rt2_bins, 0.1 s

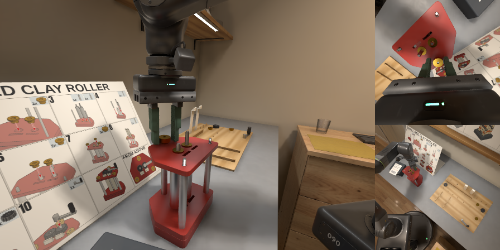R 536 -184 169, -1 0 -100, 95 32 -1, 32. Base. Camera 561 150 291, -20 -94 -28, -98 19 4

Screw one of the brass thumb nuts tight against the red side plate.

0 128 128 128 128 128 147 255 128 128 128
